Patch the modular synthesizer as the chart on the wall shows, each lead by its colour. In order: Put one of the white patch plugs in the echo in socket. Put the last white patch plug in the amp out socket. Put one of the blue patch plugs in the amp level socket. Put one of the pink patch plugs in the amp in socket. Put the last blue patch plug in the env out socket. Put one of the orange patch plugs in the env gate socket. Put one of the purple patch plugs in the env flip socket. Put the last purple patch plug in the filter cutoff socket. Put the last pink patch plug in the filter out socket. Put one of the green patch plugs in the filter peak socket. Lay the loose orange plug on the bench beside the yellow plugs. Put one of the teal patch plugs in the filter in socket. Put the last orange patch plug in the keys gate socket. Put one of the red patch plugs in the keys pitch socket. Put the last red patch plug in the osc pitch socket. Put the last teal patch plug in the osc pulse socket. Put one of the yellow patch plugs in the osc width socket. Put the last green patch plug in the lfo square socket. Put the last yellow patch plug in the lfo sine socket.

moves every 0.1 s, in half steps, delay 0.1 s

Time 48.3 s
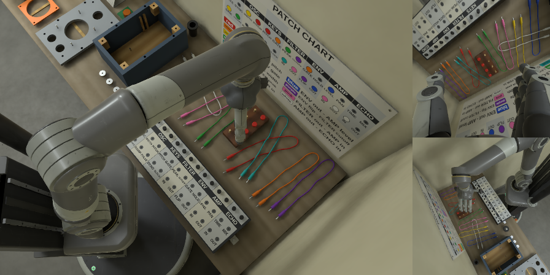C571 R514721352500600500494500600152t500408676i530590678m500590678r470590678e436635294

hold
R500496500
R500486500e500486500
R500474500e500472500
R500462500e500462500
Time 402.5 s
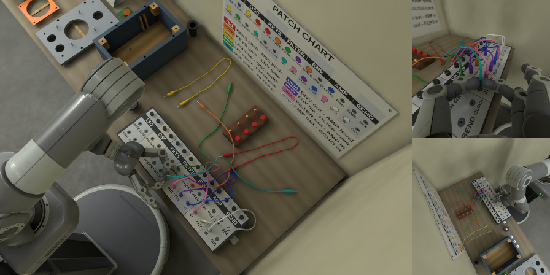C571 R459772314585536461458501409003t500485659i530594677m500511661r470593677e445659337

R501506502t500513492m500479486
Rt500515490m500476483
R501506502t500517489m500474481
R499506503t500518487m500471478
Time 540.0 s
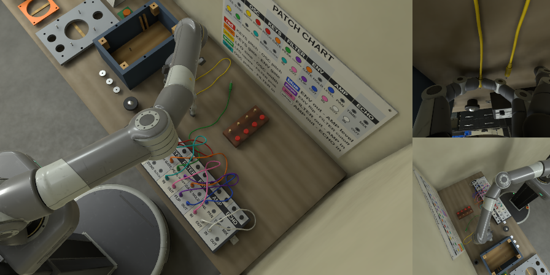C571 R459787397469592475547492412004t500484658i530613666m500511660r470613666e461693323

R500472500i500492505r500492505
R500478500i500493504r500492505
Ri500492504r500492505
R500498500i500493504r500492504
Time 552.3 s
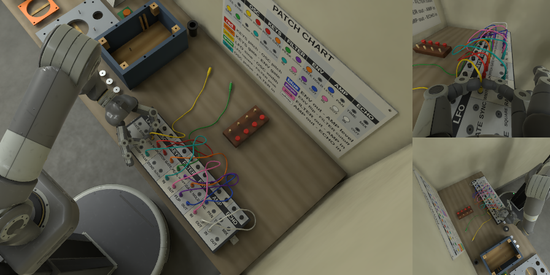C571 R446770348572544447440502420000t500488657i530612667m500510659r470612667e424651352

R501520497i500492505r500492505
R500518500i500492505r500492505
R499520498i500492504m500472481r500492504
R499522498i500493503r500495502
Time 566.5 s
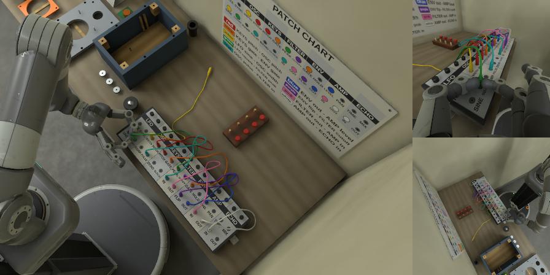C571 R429774348586532460459499409002t500485659i530595676m500511661r470594676e405659365

R500500500
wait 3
Rt500514491m500479486
Rt500504498m500493497
Rt500499500m500501500
Rt500498500m500502500
Rt500496500m500504500
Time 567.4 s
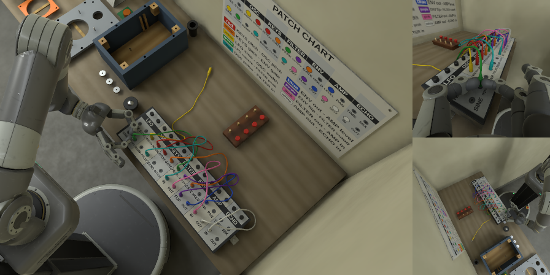C571 R429774348586532461459499409003t500485659i530595676m500511661r470594676e405659365

Rt500495500i500505497m500506500r500506497
Rt500497499i500516491r500518491
Rt500499499i500517491m500503499r500520489
Ri500516490m500501499r500517489
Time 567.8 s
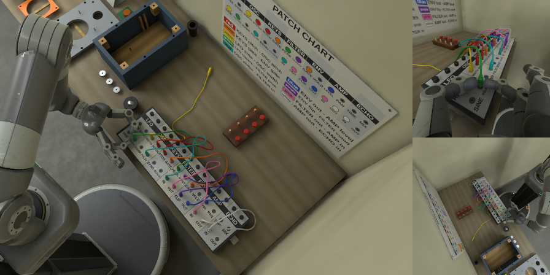C571 R429774348586532461459499409012t500481659i530601673m500516661r470602673e405659365

Ri500514490r500511491
R502498499t500501500i500512491r500509492
R505494496r500507494
R509490494502502499500i500504497
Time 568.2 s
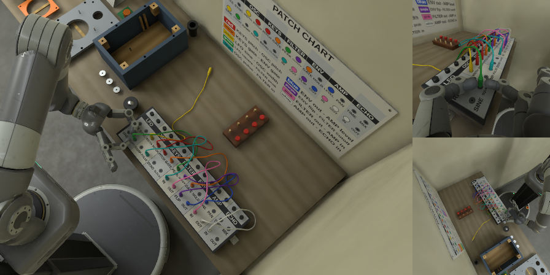C571 R429773348586532461459499409013t500481658i530621660m500517660r470620661e405659365

R511486496504502499500
R509484496
R505490496i500501499
Ri500502498
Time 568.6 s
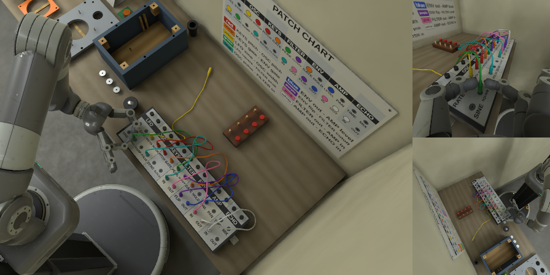C571 R431771347586533460458501409012t500481658i530623658m500517660r470625657e406656363

R500500500
hold
Rt500505500i500502498m500495500
hold
Rt500505500m500495500
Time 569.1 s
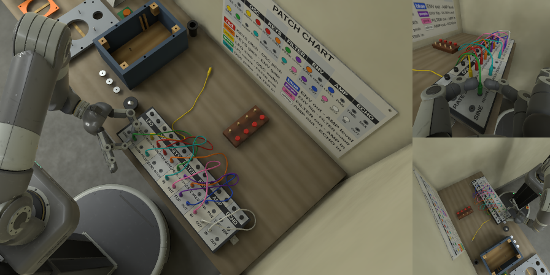C571 R431770347586532460458501409008t500483658i530622659m500515660r470625657e406656363

Rt500501500m500495500
Rm500499499
Rt500507495i500500499m500488493r500496503
Rt500514490i500497503m500478485r500493506
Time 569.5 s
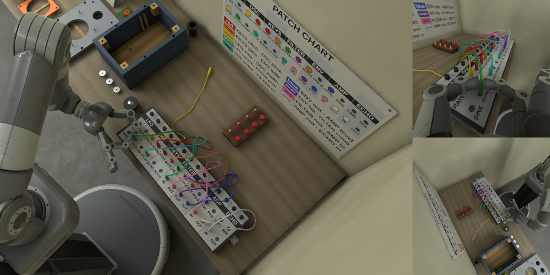C571 R431770347586532460458501409003t500485658i530622659m500512660r470624657e406656363

Rt500518488i500494505m500473480r500492506
Ri500493505m500474481r500492506
R500504500i500492506m500474482r500492506
R500508500i500493505r500492505
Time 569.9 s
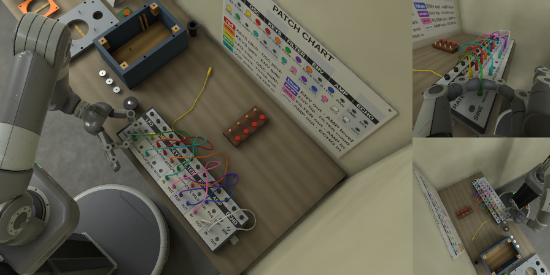C571 R431770347586532460458501409000t500487657i530615665m500510659r470616664e406656363

R500512500i500493505r500492505
R500516500i500496503r500492505
R500518500i500498501r500492505
R502518499i500500499r500492505e504518505
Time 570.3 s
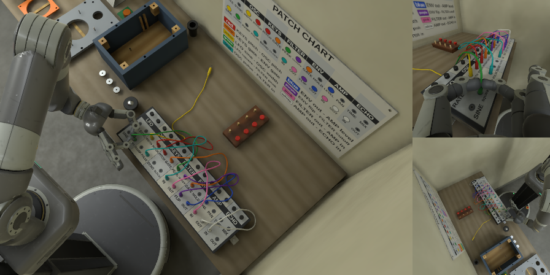C571 R431772347586533460458501409000t500487656i530607671m500510658r470605671e405657363

R499516498r500491504e506518504
R499518498
hold
hold
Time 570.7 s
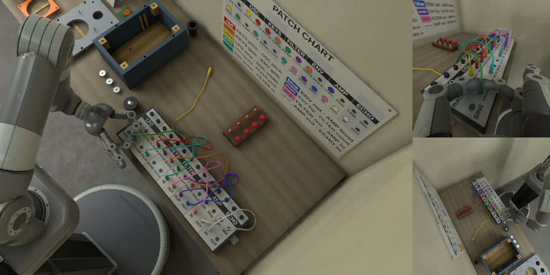C571 R432772347586533461458501409000t500487656i530602674m500510658r470595676e407658363

R499510498
R499502498
hold
hold
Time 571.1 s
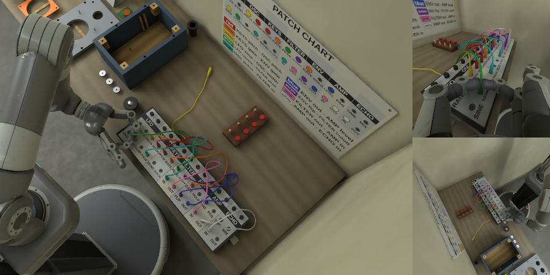C571 R432772347586533461458501409000t500487656i530602674m500510658r470595676e406657363

R500500500500500500500
hold
hold
hold
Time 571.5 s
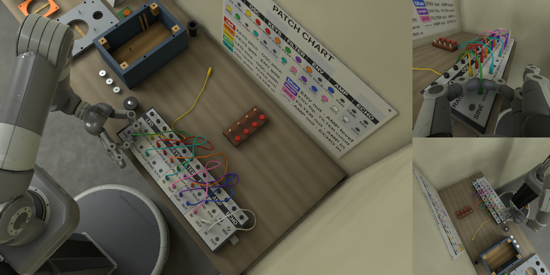C571 R432772347586533461458501409000t500487656i530602674m500510659r470595676e406657363

hold
R500500500
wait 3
Rt500516491i500509494m500475483r500501500
Rt500509495i500508495m500484490r500510496
Rt500498499i500514490m500499498r500522488
Rt500492501i500520484m500508501r500521486
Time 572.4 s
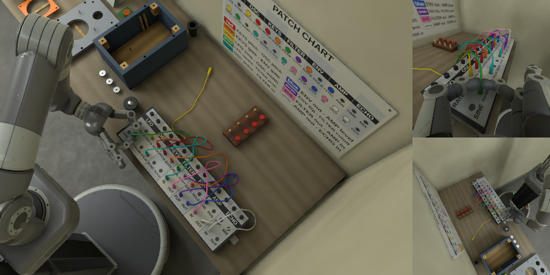C571 R431772347586533460458501409000t500487657i530605672m500510659r470598675e406657363

Rt500492501m500509501r500519486
Rt500493502i500513489m500509502
Rt500497501m500503501
Ri500508493
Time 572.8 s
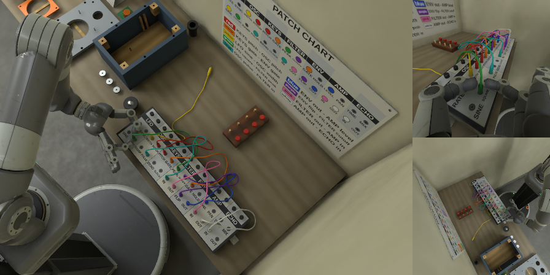C571 R431772347586533460458501409016t500480658i530619662m500518660r470624658e406657363

R496498501i500505496
R483494507t500501500i500504496
R469482514i500501499
R465462520501500497500e471472497
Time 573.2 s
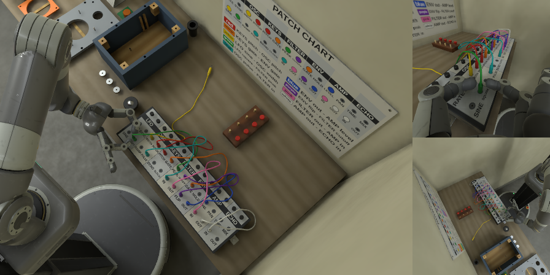C571 R430771348586533460458501409017t500479658i530624657m500519660r470624658e405656363

R473442524502502499500e476452484
R498420533503504501500e494428464
R526406543508508503500e518414443
R553414558523518510500e546412421
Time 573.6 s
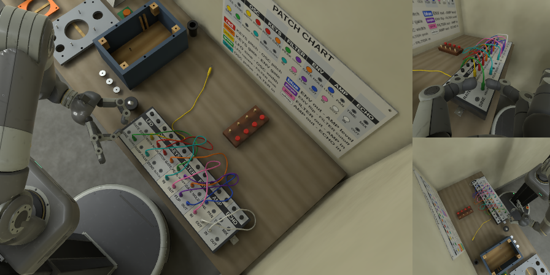C571 R425759354585534460457502410016t500479658i530625657m500519660r470624658e400645359

R572426572537526517500e561422411
R581432578540530520500e559436412
R581436578542530520500e551452422
R578438577542530520500e544466431
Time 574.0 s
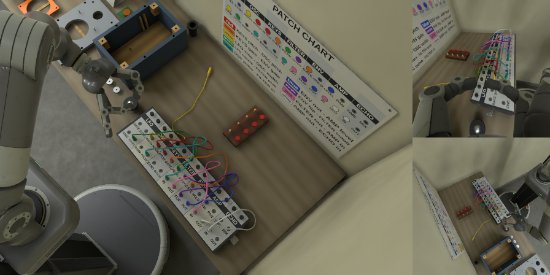C571 R439741369572554456440516421016t500479658i530625657m500519660r470624658e412628341

R581440578542528520500e539478441
R585446578544528519500e539490452
R584462576545528521500e544506465
R582500571543528522500e554524478
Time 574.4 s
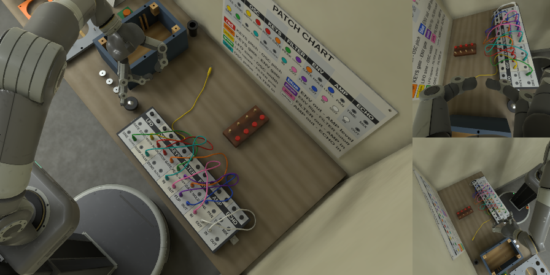C571 R456728386553577463421528445016t500479658i530625657m500519660r470624658e421623328

R576538562542530520500e561538486
R564570548544530519500
R553588537545528521500
R547594531545528521500
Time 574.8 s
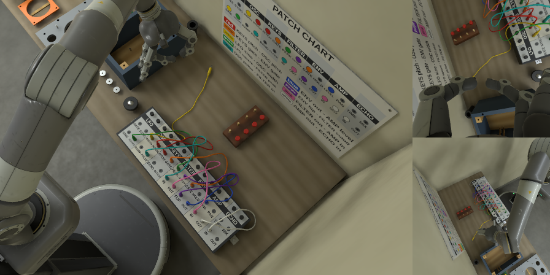C571 R472735400532593480407527475016t500479658i530625657m500519660r470624658e434631325

R546598529545530521500
R546600529545528521500
R544598530545528521500e567568458
R544598530545530521500e567578456
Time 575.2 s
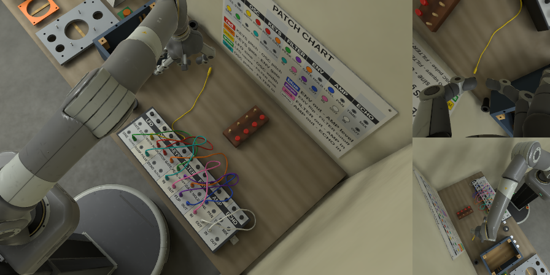C571 R483755408515599507401515504016t500479658i530625657m500519660r470624658e447642319

R541594527542528520500
R533582523536524516500
R522560517529518512500
R506534509516508507500
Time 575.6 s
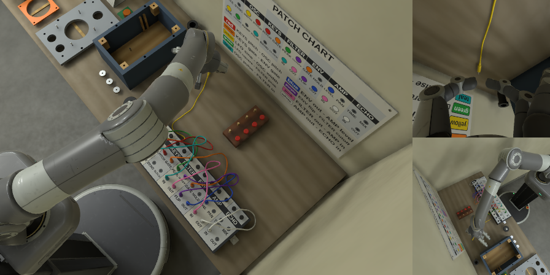C571 R493774415506594533404497527016t500479658i530625657m500519660r470624658e459658311

hold
hold
R497504499
R498508501
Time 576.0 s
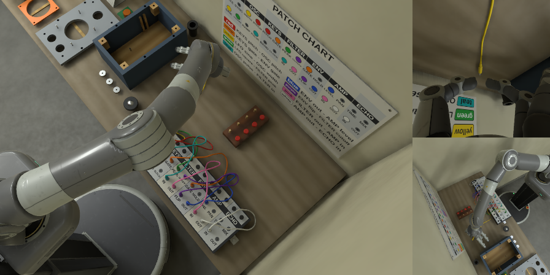C571 R494777416505592539405492530016t500479658i530625657m500519660r470624658e462662309

R498522505
R496536512
R498544516500502500500
R497546514
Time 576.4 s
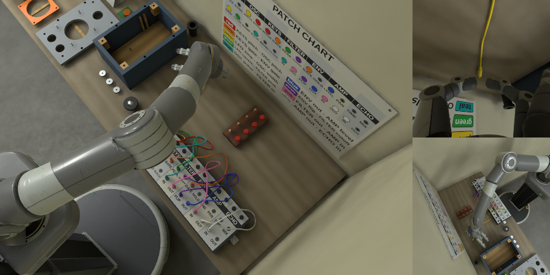C571 R493782417504592539405492530016t500479658i530625657m500519660r470624658e462666311

R499534507
R499524503
R501514502
R500510500
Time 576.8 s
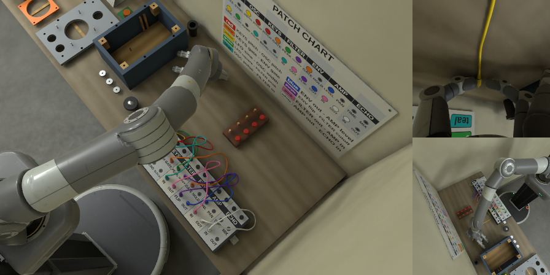C571 R493790419505592539405492531016t500479658i530625657m500519660r470624658e462671315

R498508501
Rt500499501
hold
Rt500498502
Rt500503502m500495500
Rt500503501
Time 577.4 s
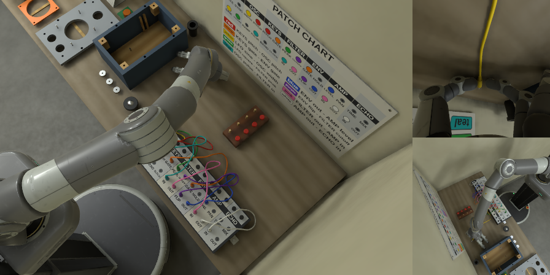C571 R493791419505592539405492531015t500480657i530625657m500519660r470624658e462672315

Rt500504501m500495500
Rt500503501m500495500
Rt500503501m500495500
Rt500498501m500494500
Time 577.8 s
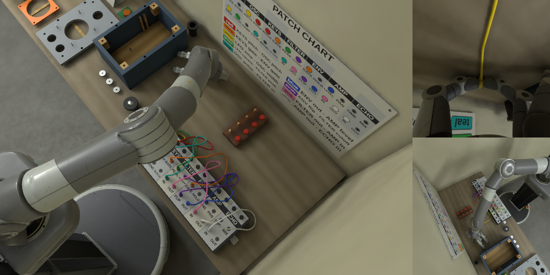C571 R493791419505592539405492531006t500484657i530625657m500513660r470624658e462672315

Rt500501499i500498502m500495497r500500499
Rt500506496i500495505m500489492r500497503
Rt500511494i500493506m500484488r500493506
Ri500492507r500492506
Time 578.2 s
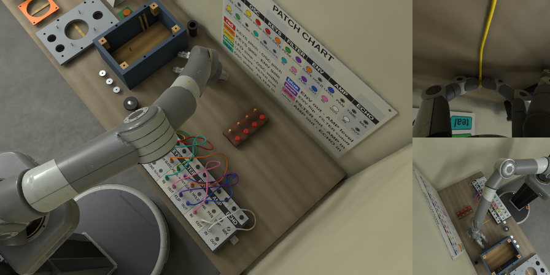C571 R493791419505592539405492531004t500483657i530623658m500511660r470621660e462672315

Rt500512494i500492506m500482489r500491507
R497502499i500492506r500493505
R499498498i500492506r500493505
R501490497i500492506r500496503
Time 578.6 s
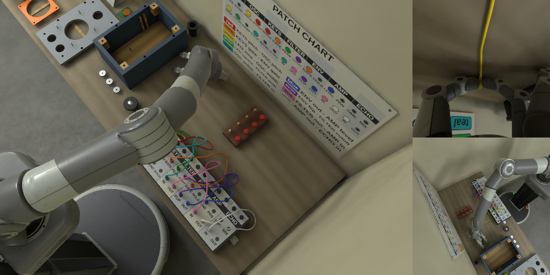C571 R493790419504592539405492531004t500484657i530618662m500511660r470612668e462672315

R501484497
R499478498t500511494i500492505
R499472496t500507496i500492505m500487492
R499470496t500505497i500492505m500491495
